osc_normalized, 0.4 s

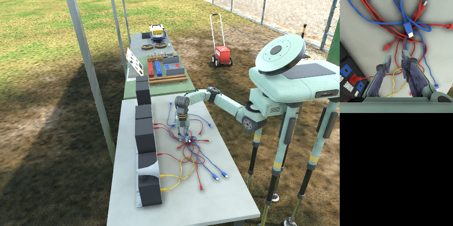R 661 -38 903, 4 16 -99, -98 18 -1, 26. Base. Camera 820 1087 1808, -7 -85 -53, -99 12 -7

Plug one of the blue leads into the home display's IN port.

[-0.185, -0.349, -0.044, -0.011, -0.001, 0.519, 0.57, 0.000, 0.000, 0.000]
